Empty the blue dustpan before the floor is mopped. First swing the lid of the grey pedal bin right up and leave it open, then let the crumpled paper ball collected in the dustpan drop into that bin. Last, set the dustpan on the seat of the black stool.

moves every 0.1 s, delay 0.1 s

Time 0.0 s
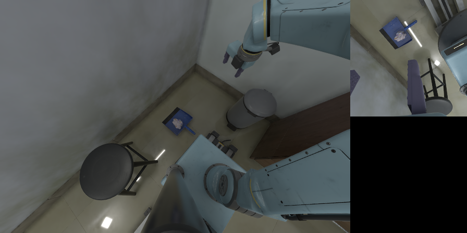C568 R561596332510599503543498410072e559515255

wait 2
Re495500500
hold
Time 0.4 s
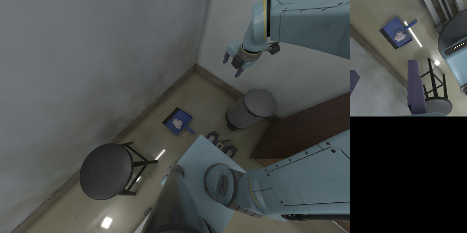C568 R561596332510599503543498410072e559515255

Re492500500
hold
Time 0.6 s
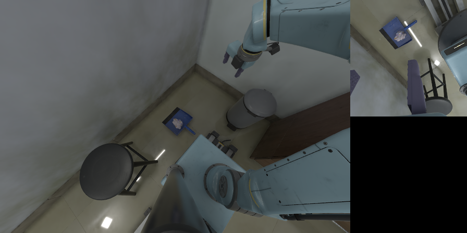C568 R561596332510599503543498410072e558515255

Re492499500
hold
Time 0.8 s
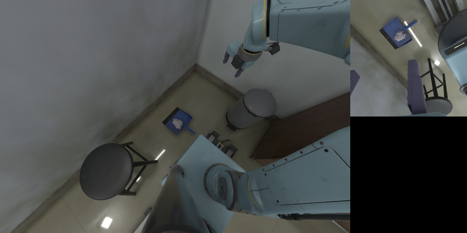C568 R561596332510599503543498410072e556515255

Re492500500
hold
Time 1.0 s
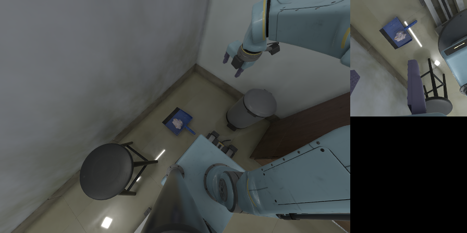C568 R561596332510599503543498410072e555515255

Re492500500
hold
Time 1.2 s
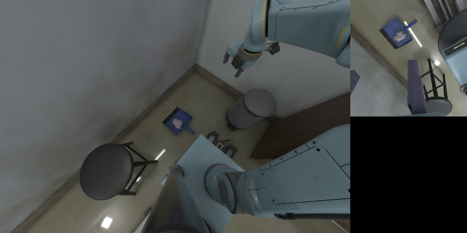C568 R561596332510599503543498410072e553515255

Re492500500
hold
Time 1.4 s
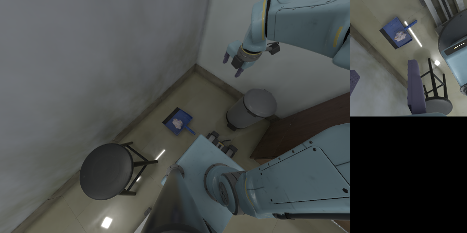C568 R561596332510599503543498410072e552515255

R502503500500499499460e493501500
R512510498502498497460e496500500
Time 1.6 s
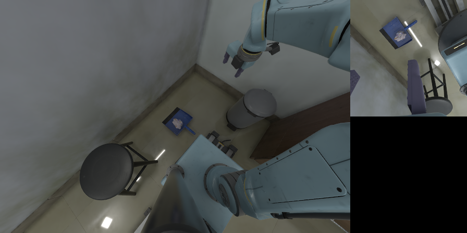C568 R561596332510599503543498410072e550515255

R519518497503496495460
R529525495504495492460
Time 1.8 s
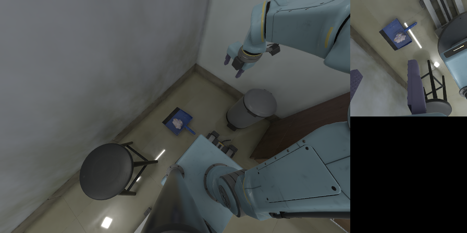C568 R563598332512599504544498410062e549515255

R535532494506494490460
R539535494507493489465
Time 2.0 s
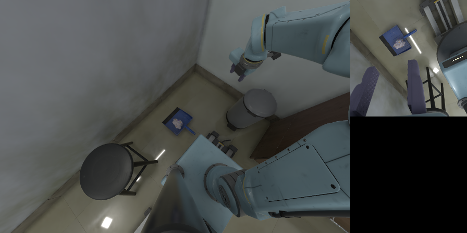C568 R569603331518598507547498412035e550515256

R540536494507492489500
R539536494507492489500
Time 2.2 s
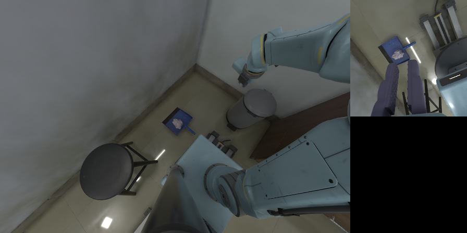C568 R578611330525596513552498415006e550515257

R539537494508492490500
R537535495508493491500
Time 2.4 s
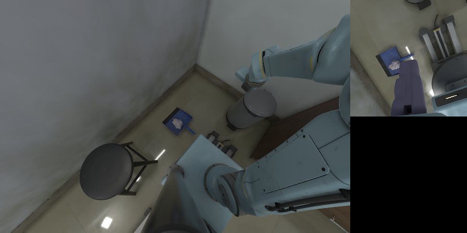C568 R586619328531593520557498418000e551517261

R534533495508493491500
R531533496508493491500
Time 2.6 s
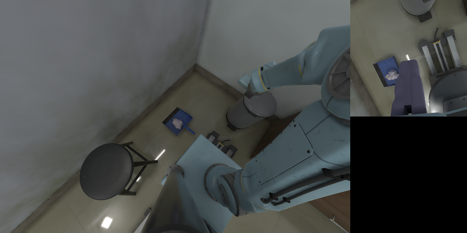C568 R594627327536589527561499421000e550519267

R530532497507493492500e479532551
R531531497508494492500e498534550
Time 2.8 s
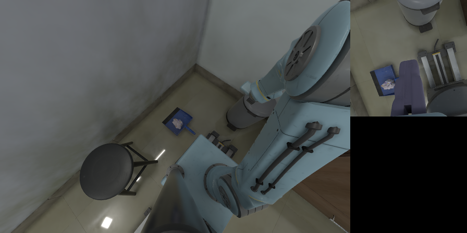C568 R601634326540585534565499424000e544524277

R533533496509494491500e515536549
R532535496508493491500e529539547
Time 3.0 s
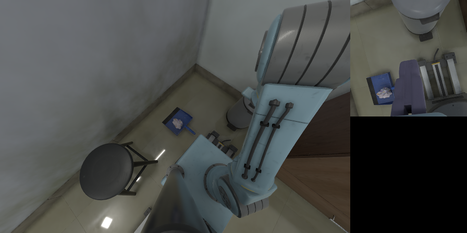C568 R607641325543581540569500427000e544531288

R532538496508493492500e537545546
R530539497508493493500
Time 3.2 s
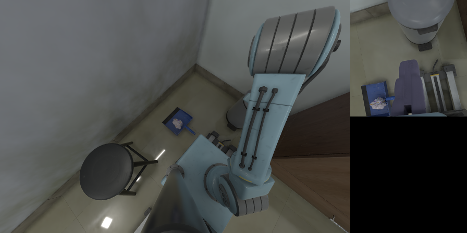C568 R615649324546575547572499431000e550540298

R530543498508493494500
R529544499507493495500
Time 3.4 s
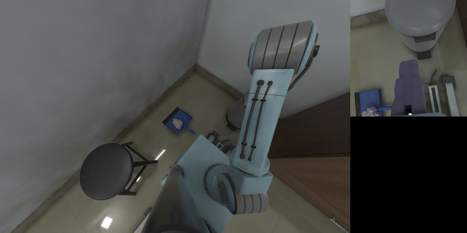C568 R621657323547570554575499434000e558551308

R526546501506494496500
R523546504505495497500
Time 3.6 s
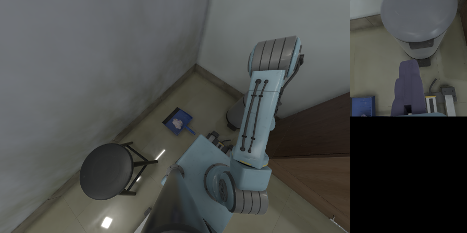C568 R627666323547565559578500438000e567563315

R518542507503496498500
R514537507502498499500
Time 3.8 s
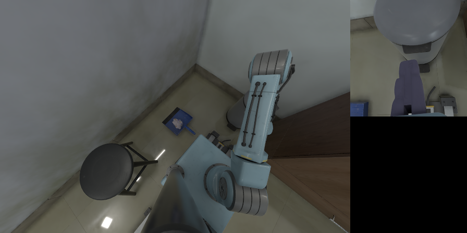C568 R633677324546562563581500441000e576576319

R509527507501499499500
R505517505
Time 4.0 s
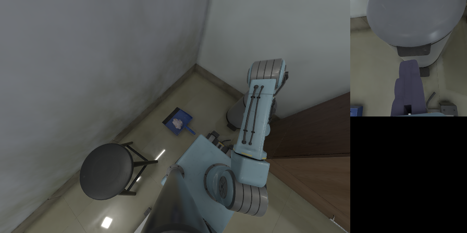C568 R636685325546561565582500442000e580585321

R502508503
hold
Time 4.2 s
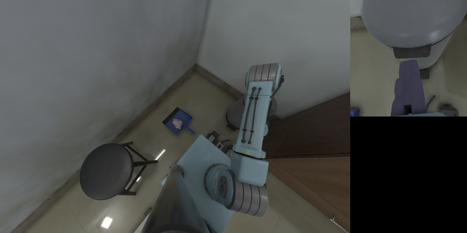C568 R637689326546560565582500443000e581590322

hold
R499511500
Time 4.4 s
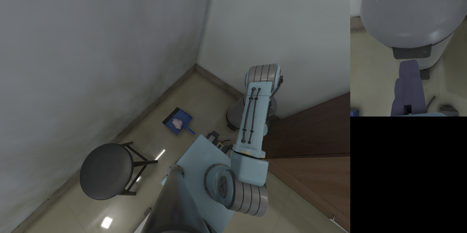C568 R637690327546560565582500443000e581590322

R499523501
R499534501
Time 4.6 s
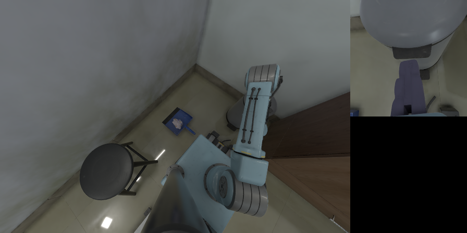C568 R637691327546560565582500443000e582592323

R499539502e507535503
R503537506
